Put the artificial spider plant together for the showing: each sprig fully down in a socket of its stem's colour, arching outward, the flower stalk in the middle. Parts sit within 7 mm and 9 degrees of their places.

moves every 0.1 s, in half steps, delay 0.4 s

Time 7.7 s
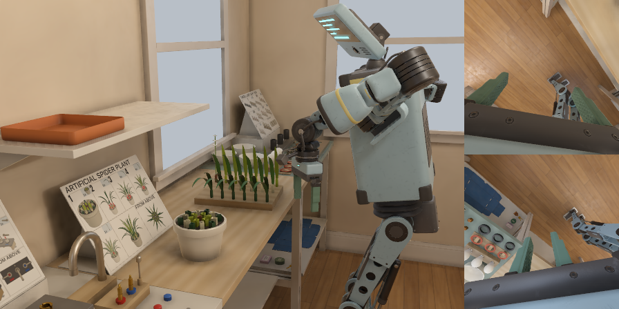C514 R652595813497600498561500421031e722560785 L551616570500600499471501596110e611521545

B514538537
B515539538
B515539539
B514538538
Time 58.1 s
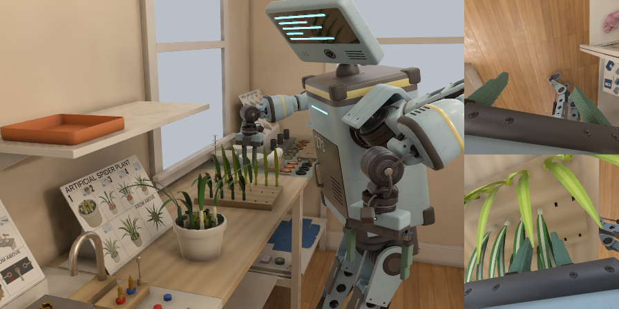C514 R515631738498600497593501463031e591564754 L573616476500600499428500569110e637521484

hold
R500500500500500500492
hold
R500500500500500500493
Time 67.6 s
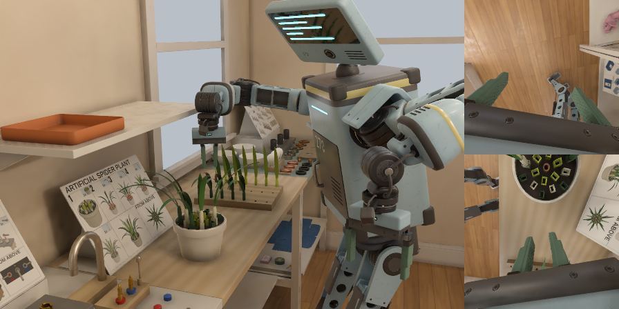C514 R479605635500600503400500491026e507550706 L573616476500600499428500569110e637521484

R528514559497592501500
R527514561500592500500
R525510560500590500500
R525512560501590503500
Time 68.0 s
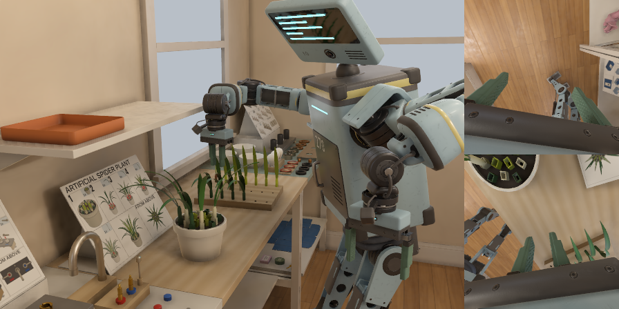C514 R486608650501600501423500564031e514552719 L573616476500600499428500569110e637521484

R525514560501590503500
R525512560502590501500e555502543
R525512560500590500500
R523510559500590500500
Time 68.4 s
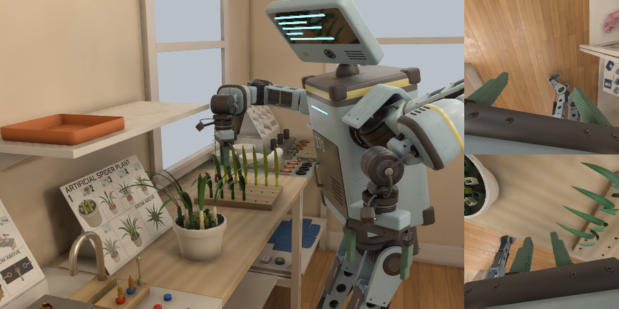C514 R492611662501600500473501596031e525554731 L573616476500600499428500569110e637521484

R522512561503590499500
R522510561502590501500
R522510561500590500500
R522510561501590498500
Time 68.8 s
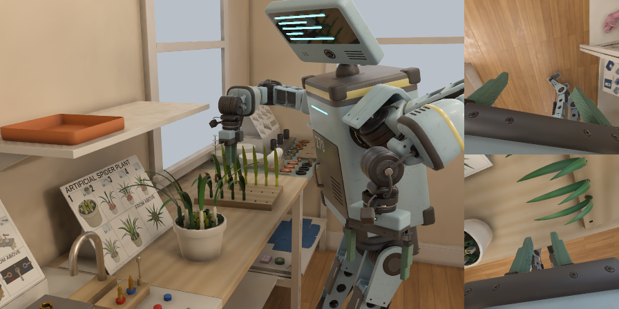C514 R498614677499600499549501587031e537555741 L573616476500600499428500569110e637521484

R520510556501582498500
R517510547502570501500
R513508535502552501500
R509504522500534500500
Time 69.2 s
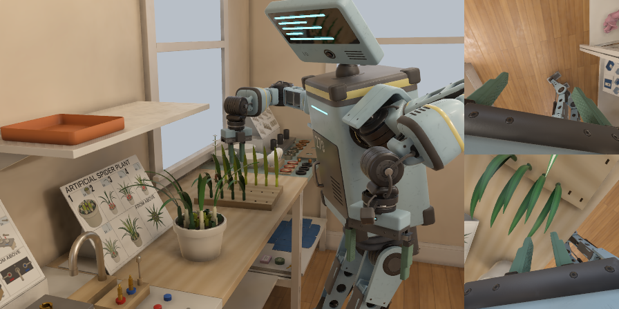C514 R503616690499600500594500535031e551558749 L573616476500600499428500569110e637521484

R504502512500518500500
hold
hold
R500500500501500498500
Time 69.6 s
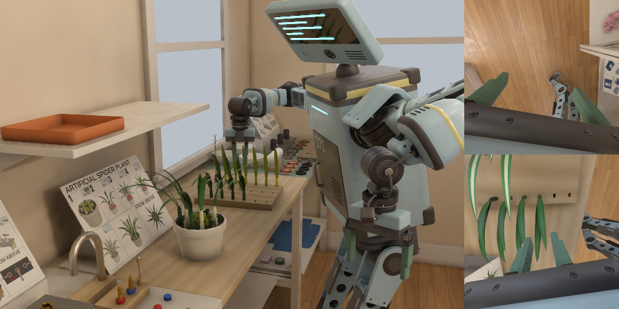C514 R506618700500600501599500488031e562559752 L573616476500600499428500569110e637521484

hold
R500500500500500500500
R500508500
R501522498
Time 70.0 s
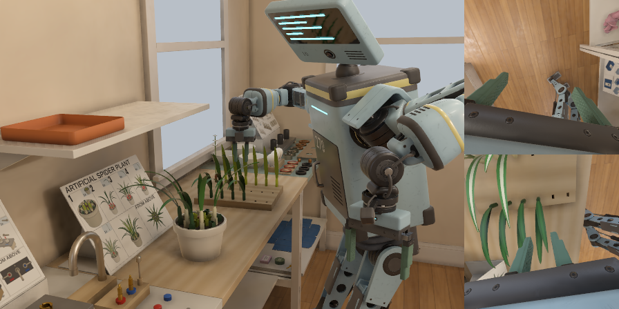C514 R506618701500600501598500483031e563559752 L573616476500600499428501569110e637521484

R501540498498500499500
R501556498
R500558500
R500550500
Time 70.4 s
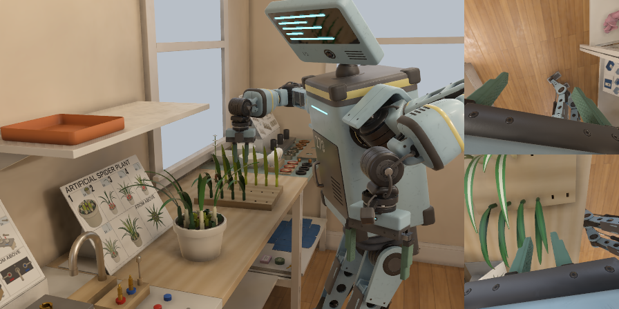C514 R507619701500600501598500482031e563559752 L573616476500600499428501569110e637521484

R500538500
R500522500
R500508500
R500502500
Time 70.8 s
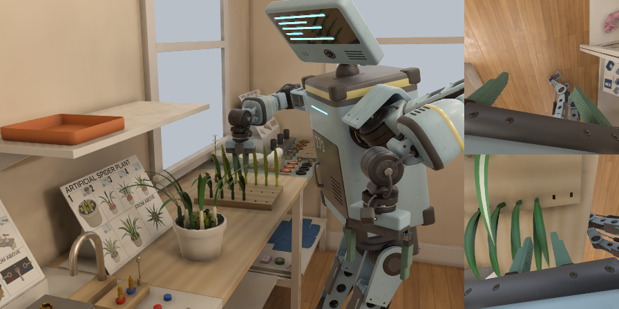C514 R507631700501600500598499483031e562560752 L573616476500600499428501569110e637521484

hold
R500500500500500500492
hold
R500500500500500500492
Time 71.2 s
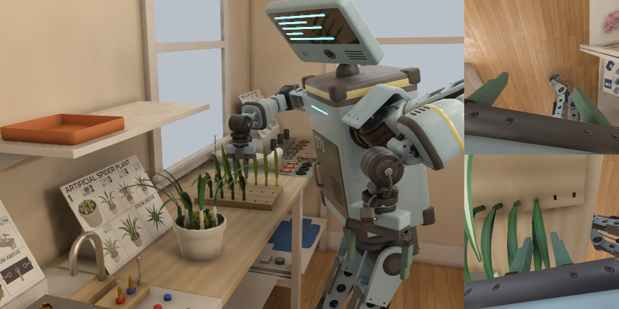C514 R507635700501600500598499483031e561561752 L573616476500600499428500569110e637521484

R500500500500500500492
hold
R500500500500500500493
hold
R500500500500500500493
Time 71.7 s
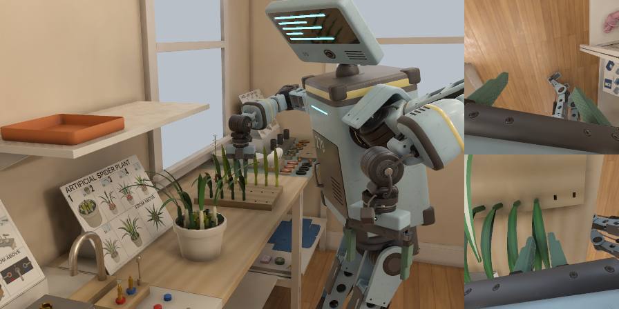C514 R507635700501600500598499483023e561561752 L573616476500600499428501569110e637521484

R500496500
R500488500
R500478500
R500470500
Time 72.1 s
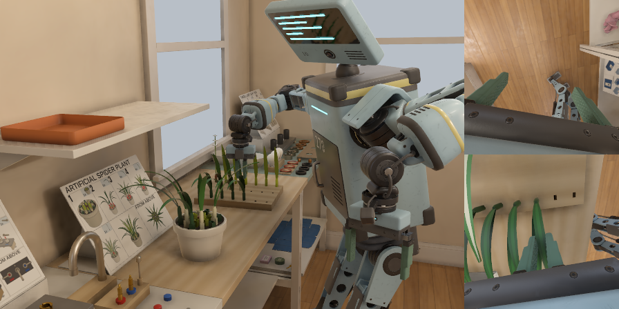C514 R507635700501600500598499483015e561561752 L573616476500600499428501569110e637521484

R500468500
R500472500
R502482501
hold
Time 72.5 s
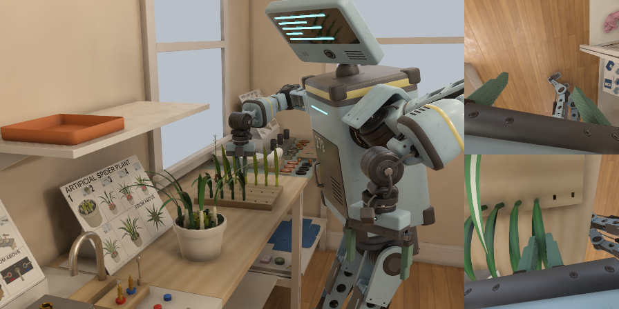C514 R507632700500600500598500483015e562561752 L573616476500600499428501569110e637521484

hold
hold
R500496489500496500500
R501490479500492500500
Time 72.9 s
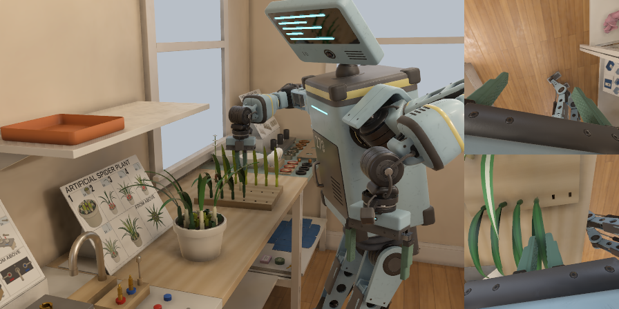C514 R507627700500600500598500483015e563560752 L573616476500600499428501569110e637521484

R501488473500490500500
R503488467500488500500
R505490463500488500500e475492493
R503490463500488500500e471490492
R504486455500484500500
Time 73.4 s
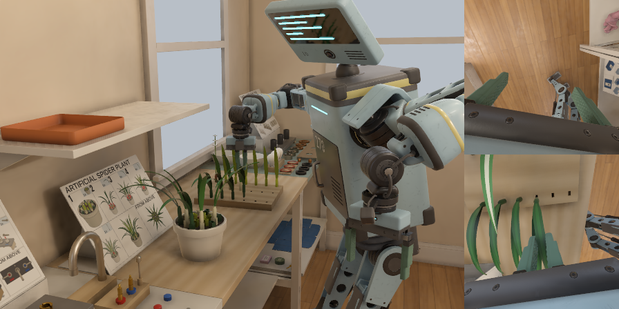C514 R507626698500600500599500485015e561560752 L573616476500600499428501569110e637521484

R508486443500480500500
R509482429500474500500
R513480411500470500500
R517476395498466499500
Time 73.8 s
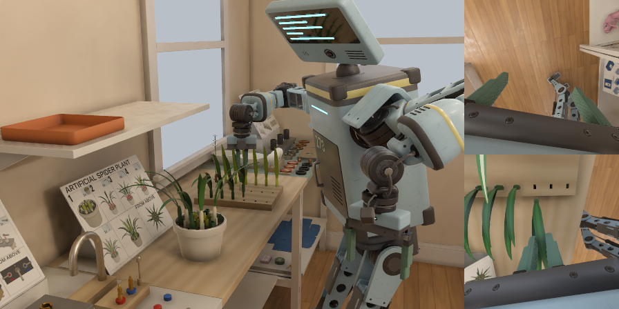C514 R508623691500600500600500495015e556559750 L573616476500600499428501569110e637520484

R520474386498462499500e401480432
R525472385500460500500e400474419
R526472386500462500500e404476408
R533474386498464499500e412480398
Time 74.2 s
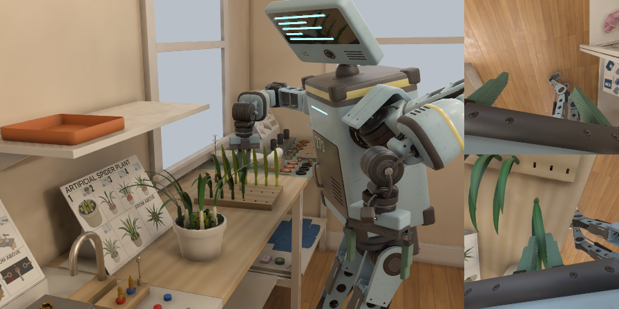C514 R510619675500600501599500514015e542558744 L573616476500600499428501569110e637520484

R535474387498466499500e421478388
R535474387498466499500e433476380
R537474386498468499500
R537474386498472499500
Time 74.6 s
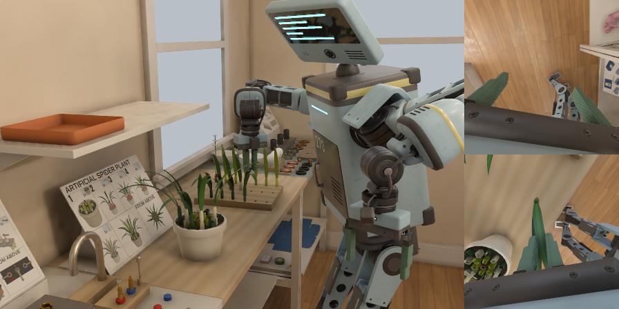C514 R515613650500600501591500542015e520553727 L573616476500600499428501569110e637521484

R533476386498476499500
R525478384498480499500
R514478384498484499500
R493480389498488499500
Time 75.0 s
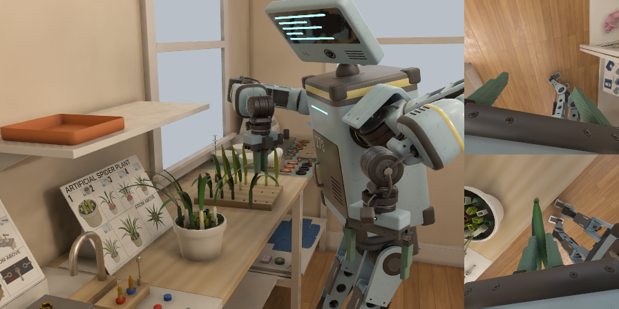C514 R524608625500600500577500564015e505548700 L573616476500600499428501569110e637520484

R468484399
R439488422
R412492449497502501500
R393496478497504501500
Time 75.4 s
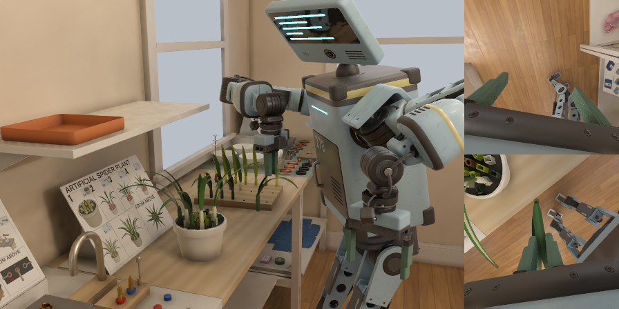C514 R529602599501600500566499575015e500545671 L573616476500600499428501569110e637520484

R384500503499506502500
R395504519
R419506524
R446508521500502500500
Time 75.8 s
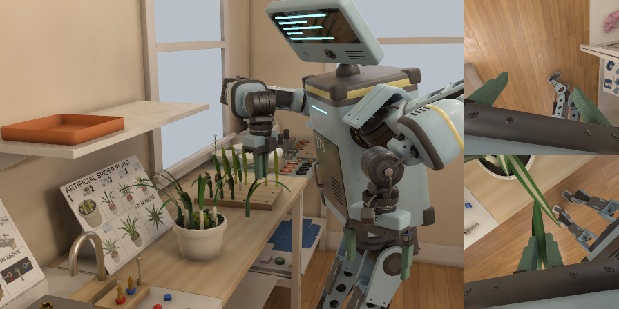C514 R520600582501600500564499577015e501545657 L573616476500600499428501569110e637520484

R469506514500502500500
R484504509
hold
hold
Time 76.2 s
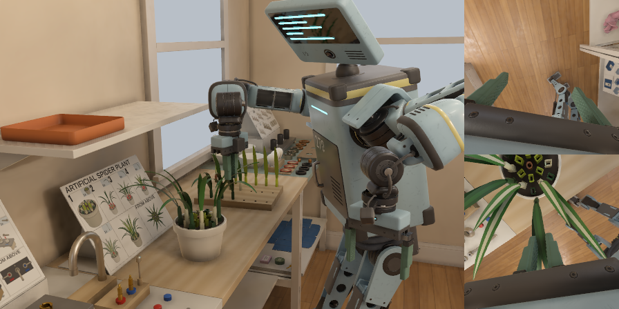C514 R496600583501600499566500575015e500546661 L573616476500600499428501569110e637520484

hold
R502504501
R503512499
R500524500
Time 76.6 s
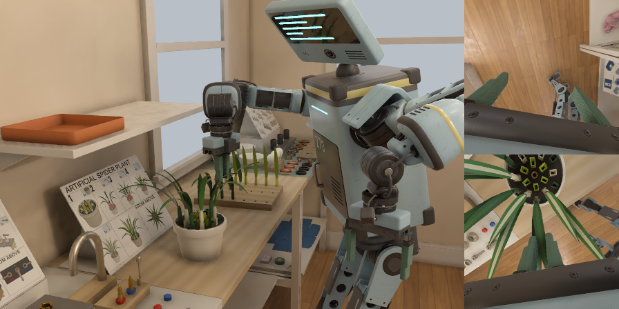C514 R492601585501600499566500575015e500547662 L573616476500600499428501569110e637520484

R500534500
R500534500
R500530500
R500518500
hold
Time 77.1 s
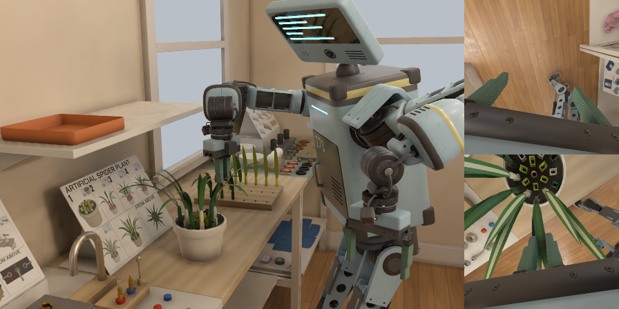C514 R492604585501600499566500575015e500549662 L573616476500600499428501569110e637521484

hold
R500502500500500500511
hold
hold
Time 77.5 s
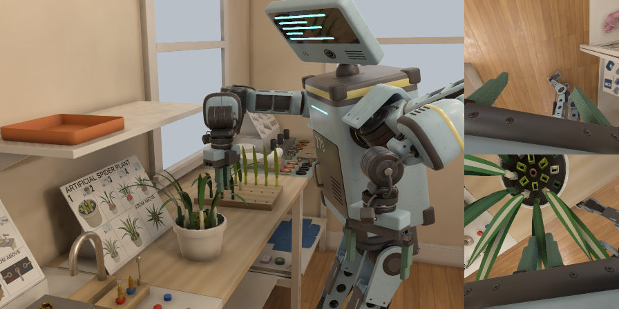C514 R492610585501600499566500575015e500552662 L573616476500600499428501569110e637521484

hold
R500492500
R500478500
R497458503500502500500
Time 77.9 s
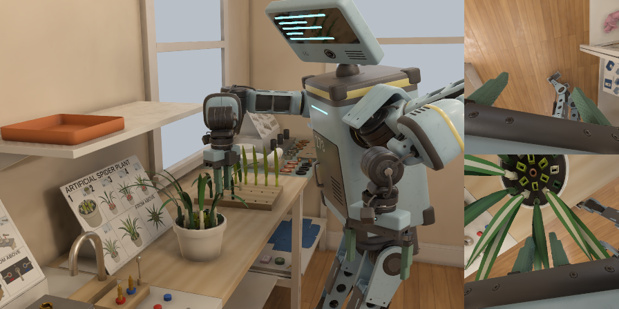C514 R492610585501600499566500575026e500552662 L573616476500600499428501569110e637521484

R490440509500504500500
R482436527500510500500
R471444557500518500500
R471458587500522500500
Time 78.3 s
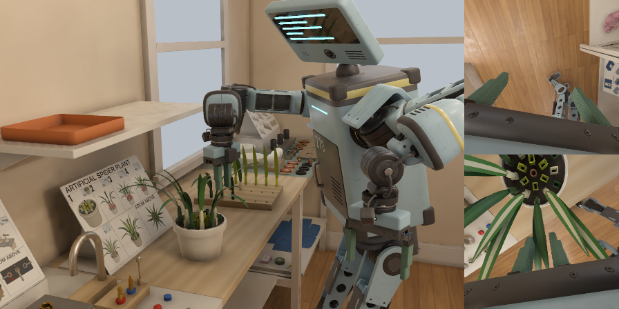C514 R492607585501600499567500575026e500551662 L573616476500600499428501569110e637520484

R480474608500522500500
R496488618500522500500
R508498620500522500500e523494613
R514502620503520499500
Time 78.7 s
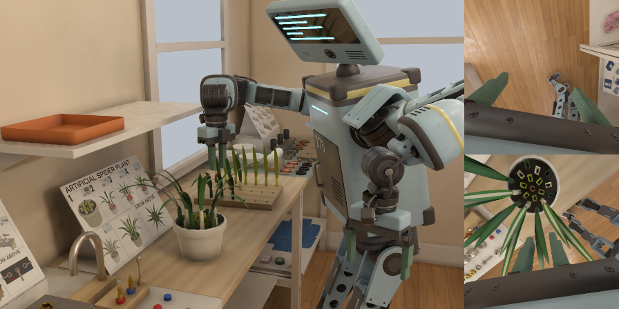C514 R487594594500600499574500567026e500544669 L573616476500600500428500569110e637521484

R518506621503518499500
R518508621502518501500
R518508621502518501500
R518510621503520499500
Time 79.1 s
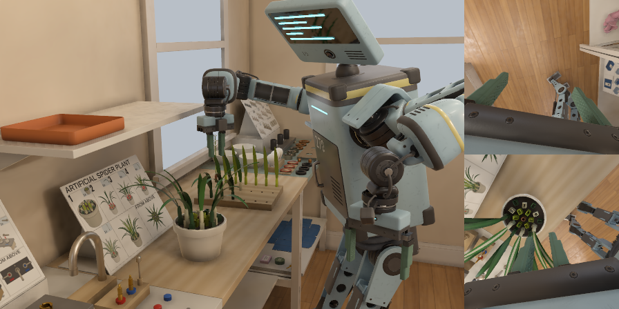C514 R486592617500600499583501556026e503543693 L573616476500600500428500569110e637521484

R516510619503520499500
R516510619503518499500
R516512621502516501500e587512578
R513512622502518501505
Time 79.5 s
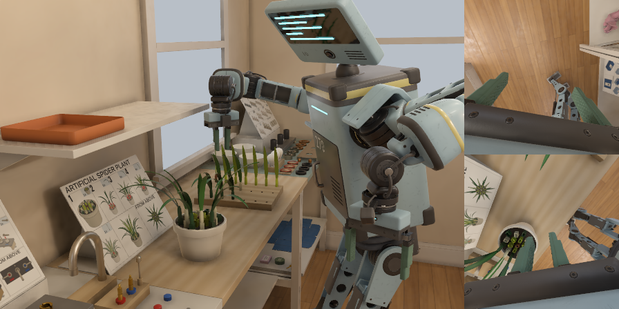C514 R490593647499600500591501542026e514545717 L573616476500600500428500569110e637521484

R511512621503518499500
R510514619503518499500
R506514617502518501500
R503512616502516501500
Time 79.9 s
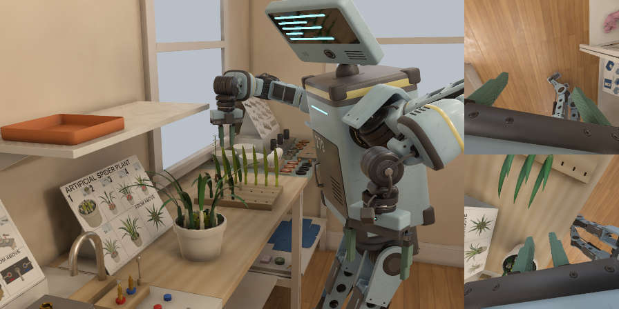C514 R493595671499600501595501530026e532549737 L573616476500600500428500569110e637521484

R500512613503516499500
R495514613503516499500
R492514616502516501500
R489514619502518501500
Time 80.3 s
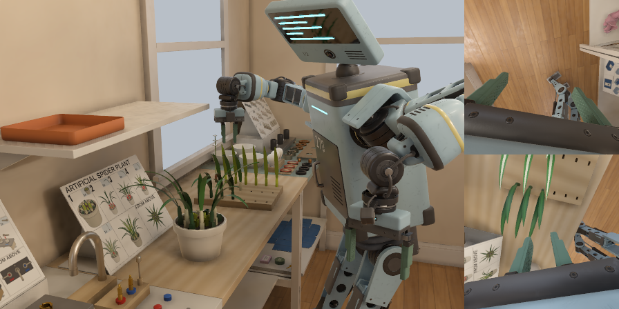C514 R495598700499600502599500515031e551554748 L573616476500600500428500569110e637521484

R484514620502518501500
R481516617502518501500
R478518613502516501500
R478518603502514501500
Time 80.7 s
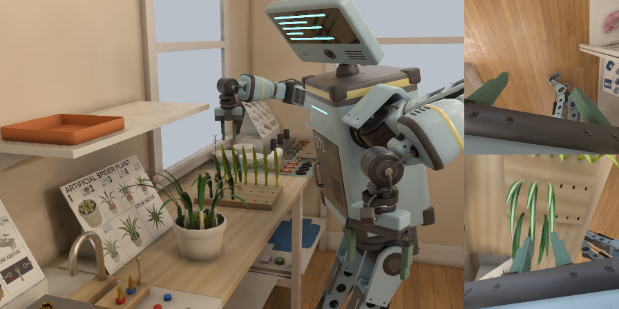C514 R494601726500600503600500502031e564557752 L573616476500600499428500569110e637521484

R480518584502512501500
R484516560501510503500
R489512536501506503500
R493508519
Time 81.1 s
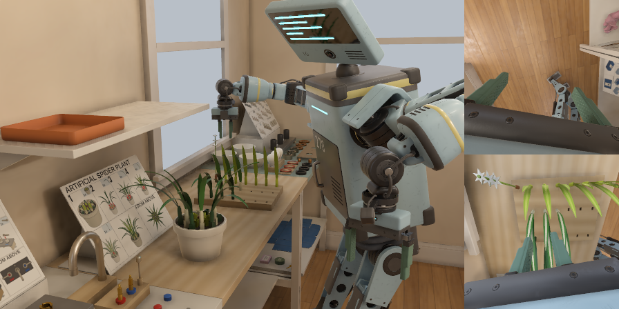C514 R490605752501600503599499489031e567558753 L573616476500600499428500569110e637520484

R495504507500502500500
hold
hold
hold
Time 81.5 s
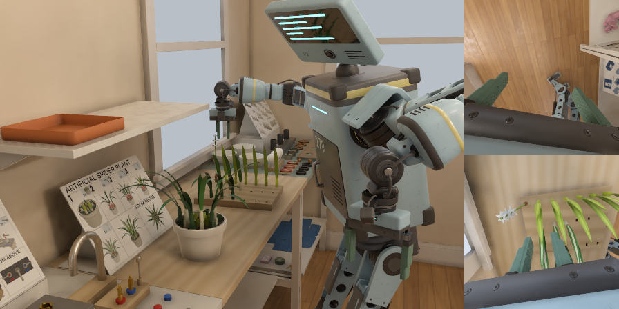C514 R487608764500600503599500483031e564558752 L573616476500600499428501569110e637520484

R500516500502500501500
R499534502
R499550504
R499558504501500498500
R501560503
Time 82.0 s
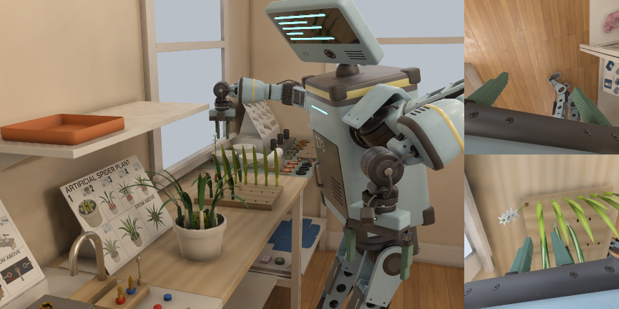C514 R487608764501600503598500482031e563558752 L573616476500600499428501569110e637520484

R501556503
R501544503
R499530502
R500518500
